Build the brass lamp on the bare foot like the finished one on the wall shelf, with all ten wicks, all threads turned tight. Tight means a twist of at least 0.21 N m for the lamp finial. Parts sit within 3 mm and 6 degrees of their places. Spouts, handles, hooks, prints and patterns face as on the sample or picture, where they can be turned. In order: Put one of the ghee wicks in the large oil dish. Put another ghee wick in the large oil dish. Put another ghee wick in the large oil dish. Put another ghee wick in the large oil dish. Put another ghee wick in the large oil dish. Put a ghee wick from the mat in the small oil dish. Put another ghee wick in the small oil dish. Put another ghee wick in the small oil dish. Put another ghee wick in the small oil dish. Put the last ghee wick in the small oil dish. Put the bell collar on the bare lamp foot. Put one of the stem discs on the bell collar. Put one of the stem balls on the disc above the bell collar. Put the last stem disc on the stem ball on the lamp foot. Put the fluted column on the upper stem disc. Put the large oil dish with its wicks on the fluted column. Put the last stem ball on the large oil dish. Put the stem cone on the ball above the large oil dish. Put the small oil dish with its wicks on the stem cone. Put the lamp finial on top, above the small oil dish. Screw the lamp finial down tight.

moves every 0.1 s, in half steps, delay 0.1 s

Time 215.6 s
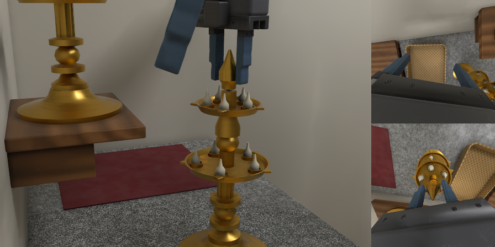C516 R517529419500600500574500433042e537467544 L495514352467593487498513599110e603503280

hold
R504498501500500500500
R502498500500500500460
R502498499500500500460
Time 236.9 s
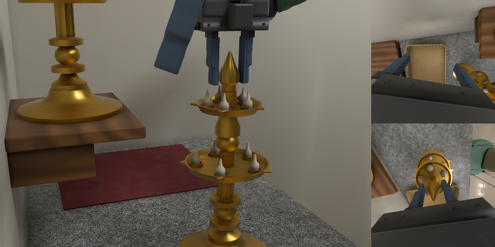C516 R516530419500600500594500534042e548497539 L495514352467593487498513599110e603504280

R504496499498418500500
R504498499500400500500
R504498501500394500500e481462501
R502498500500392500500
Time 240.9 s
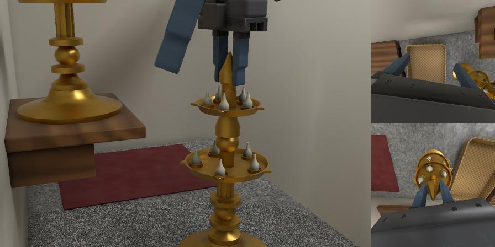C516 R517530419500600500553500415031e535460544 L495514352467593487498513599110e603503280

R502498500500610500500e502524492
R502498500500608500500
R502498500500608500500
R502498500500608500500
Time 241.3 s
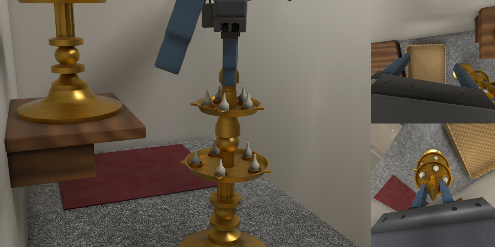C516 R517530419500600500477500403031e536464544 L495514352467593487498513599110e603504280

R501498502500610500500e504526493
R501498502500610500500
R501498502500612500500
R503498503500610500500e504526491
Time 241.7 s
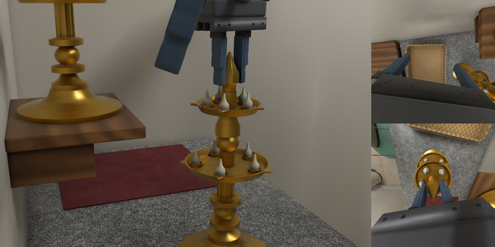C516 R517530419500600500415500448031e538469544 L495514352467593487498513599110e603504280

R503498503500608500500
R503498503500608500500
R503498503500608500500
R503498503500612498500e505530489
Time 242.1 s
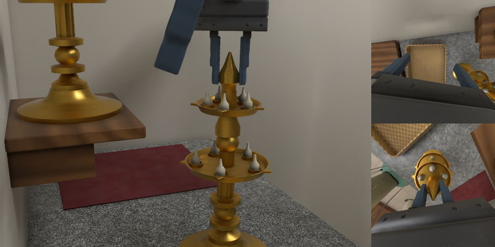C516 R516530419500600500402500522031e539475544 L495515352467593487498513599110e603503280

R505498503500612498500
R505498503500612498500
R505498503500610500500
R505498503500610500500e509532488
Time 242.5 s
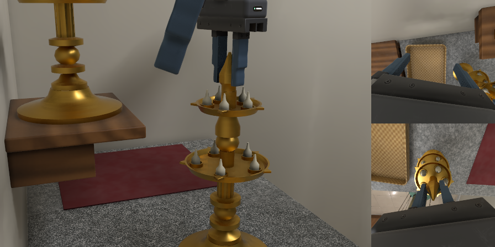C516 R516530419500600500448500585031e541481543 L495514352467593487498513599110e603504280

R506498501500610500500
R506498501500610498500
R506498501499610498500e510536486
R506498501498608500500
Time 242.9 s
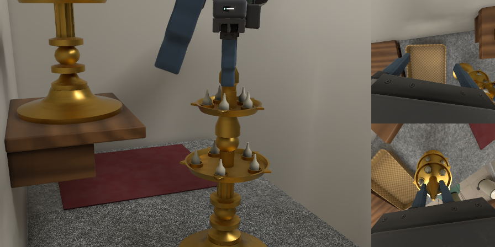C516 R516530419500600500523500597031e544487542 L495514352467593487498513599110e603503280

R506498501500610500500
R506498500500604500500
R506498500500596500500e510534484
R504498499500568500500
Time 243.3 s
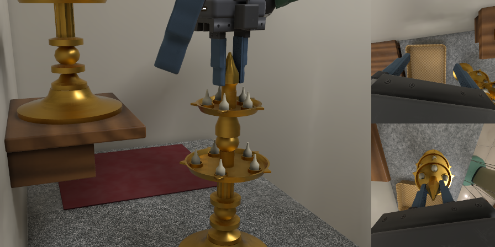C516 R516530420500600500584500554031e547495540 L495514352467593487498513599110e603504280

R504498499500532500500
hold
hold
R504498499498498500510
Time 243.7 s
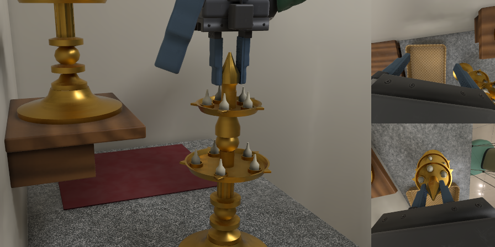C516 R516530420500600500594500534031e548497540 L495514352467593487498513599110e603504280

hold
hold
hold
hold
R502496500500480500500
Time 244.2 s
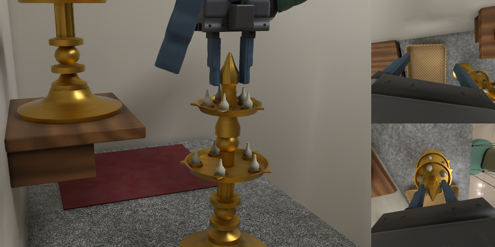C516 R517531419500600500594500535041e548498540 L495514352467593487498513599110e603504280

R502496500500448500500
R502496500500418500500
R504498501500402500500e481464501
R502496500500392500500
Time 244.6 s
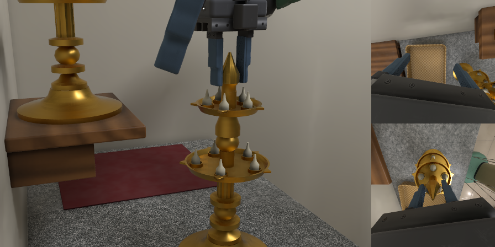C516 R517531419500600500578500563041e547495541 L495514352467593487498513599110e603504280

R502498500500392500500
R502498500500390500500
R502498500500392500500e484466500
R502496500500392500500
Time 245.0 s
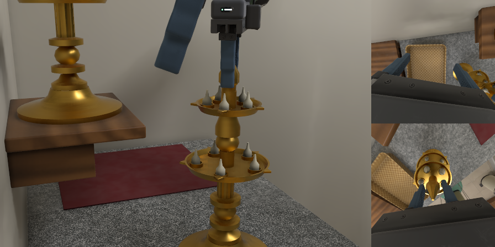C516 R517531419500600500511500599041e543487542 L495514352467593487498513599110e603504280

R504496501500390500500
R504496499500392500500
R502496499500388500500e486470497
R502498500500392500500
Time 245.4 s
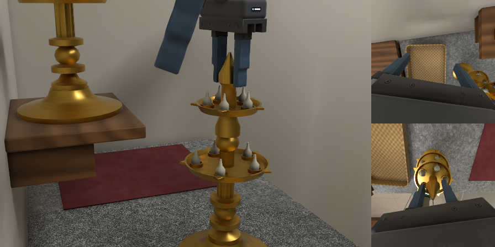C516 R517530419500600500437500578041e541480543 L495514352467593487498513599110e603504280

R502496500500392500500
R502498500500390500500
R502496500500392500500e487472495
R502498500500392500500
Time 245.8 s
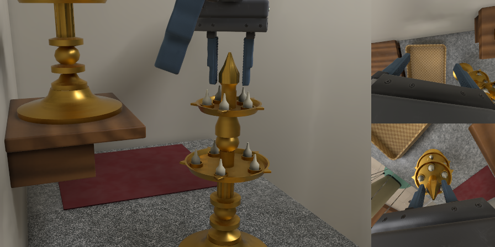C516 R517530419500600500401500511041e539474544 L495514352467593487498513599110e603503280

R502496500500390500500
R504498499500392500500
R502496499500392500500
R504498499500390500500e489476493
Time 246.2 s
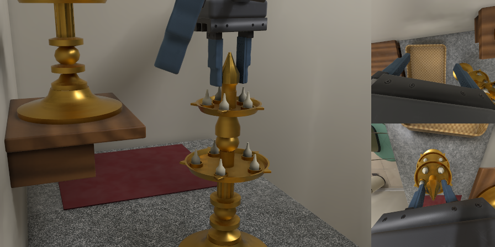C516 R517530419500600500422500438041e537469544 L495514352467593487498513599110e603504280

R502496500500390500500
R502496500500390500500
R502496500500390500500
R502496500500392500500
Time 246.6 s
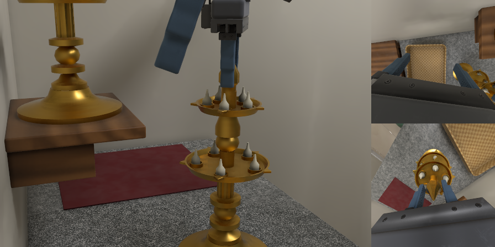C516 R517531419500600500489500401041e536464544 L495514352467593487498513599110e603504280

R502496500500392500500e490480489
R502498499500394500500
R502498499500402500500
R504498501500432500500
